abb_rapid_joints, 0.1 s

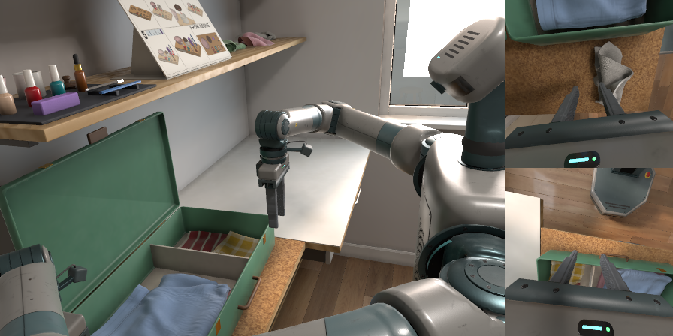R joints 90 51 -77 128 -82 100 -103, 470 -239 213, 0 0 -100, 0 100 0, 56. L joints 92 39 -94 78 91 -87 133, 709 303 127, 0 1 -100, -100 -7 0, 49. Torso joints 684. Base. Camera 190 645 738, 33 -86 -38, -94 -33 -7
T_ROB_R: MoveAbsJ [90.3,51.3,-77.0,128.1,-81.6,100.4,-102.5], vmax, fine, tool0;
T_ROB_R: g_MoveTo 55.8;
T_ROB_L: MoveAbsJ [91.6,39.5,-94.4,78.3,91.4,-86.9,133.0], vmax, fine, tool0;
T_ROB_L: g_MoveTo 48.5;
Set_torso [684.2];
Set_base [0.0,0.0,0.0];

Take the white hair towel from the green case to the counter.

T_ROB_L: MoveAbsJ [91.4,40.6,-93.9,87.5,91.3,-87.0,140.0], vmax, fine, tool0;
T_ROB_L: g_MoveTo 45.5;
